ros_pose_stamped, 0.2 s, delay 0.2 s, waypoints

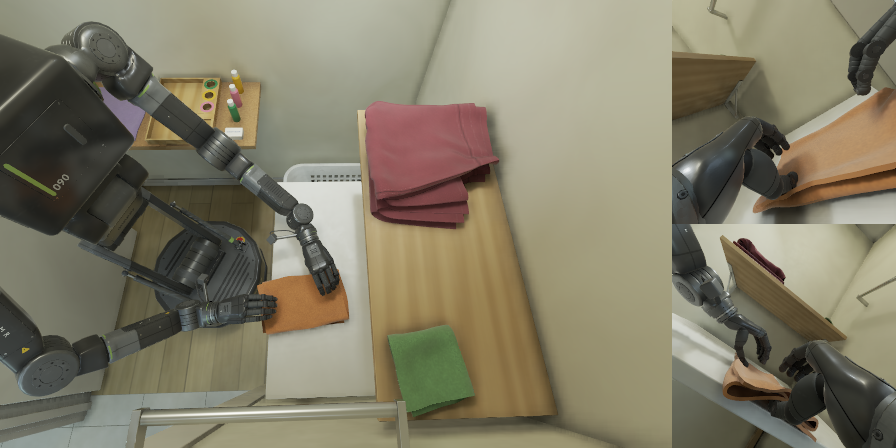R 477 -68 42, 75 40 -53, 47 25 85, 44, tips 15 18 124, 21 76 126, 4 77 125, -13 75 122, -27 77 109. L 602 39 37, 49 -47 -74, -53 51 -67, 34, tips 15 -22 124, 21 -71 125, 4 -71 125, -13 -72 122, -28 -73 109. Base. Camera 692 -132 987, -13 37 -92, 92 38 3
right_pose: {position: {x: 0.4769, y: -0.0681, z: 0.0417}, orientation: {x: 0.450, y: 0.750, z: 0.416, w: 0.249}}
right_gripper: {position: 0.0435}
right_thumb: {thumb_x: 0.0150, thumb_y: 0.0176, thumb_z: 0.1244}
right_index: {index_x: 0.0210, index_y: 0.0757, index_z: 0.1257}
right_middle: {middle_x: 0.0038, middle_y: 0.0766, middle_z: 0.1252}
right_ring: {ring_x: -0.0128, ring_y: 0.0746, ring_z: 0.1220}
right_little: {little_x: -0.0272, little_y: 0.0772, little_z: 0.1094}
left_pose: {position: {x: 0.6015, y: 0.0391, z: 0.0368}, orientation: {x: -0.365, y: 0.858, z: -0.332, w: 0.143}}
left_gripper: {position: 0.0341}
left_thumb: {thumb_x: 0.0149, thumb_y: -0.0222, thumb_z: 0.1240}
left_index: {index_x: 0.0211, index_y: -0.0714, index_z: 0.1251}
left_middle: {middle_x: 0.0040, middle_y: -0.0712, middle_z: 0.1252}
left_ring: {ring_x: -0.0127, ring_y: -0.0718, ring_z: 0.1217}
left_little: {little_x: -0.0278, little_y: -0.0734, little_z: 0.1093}
base: {forward: 0.0000, left: 0.0000, turn_left: 0.000}

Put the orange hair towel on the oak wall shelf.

right_pose: {position: {x: 0.4838, y: -0.0639, z: 0.0419}, orientation: {x: 0.454, y: 0.748, z: 0.414, w: 0.251}}
right_gripper: {position: 0.0282}
right_thumb: {thumb_x: 0.0156, thumb_y: 0.0245, thumb_z: 0.1230}
right_index: {index_x: 0.0210, index_y: 0.0715, index_z: 0.1246}
right_middle: {middle_x: 0.0039, middle_y: 0.0728, middle_z: 0.1242}
right_ring: {ring_x: -0.0128, ring_y: 0.0721, ring_z: 0.1220}
right_little: {little_x: -0.0272, little_y: 0.0740, little_z: 0.1094}
left_pose: {position: {x: 0.6003, y: 0.0406, z: 0.0344}, orientation: {x: -0.368, y: 0.855, z: -0.335, w: 0.145}}
left_gripper: {position: 0.0410}
left_thumb: {thumb_x: 0.0161, thumb_y: -0.0161, thumb_z: 0.1255}
left_index: {index_x: 0.0211, index_y: -0.0712, index_z: 0.1250}
left_middle: {middle_x: 0.0041, middle_y: -0.0713, middle_z: 0.1252}
left_ring: {ring_x: -0.0128, ring_y: -0.0719, ring_z: 0.1217}
left_little: {little_x: -0.0281, little_y: -0.0735, little_z: 0.1092}
base: {forward: -0.0004, left: -0.0001, turn_left: 0.000}
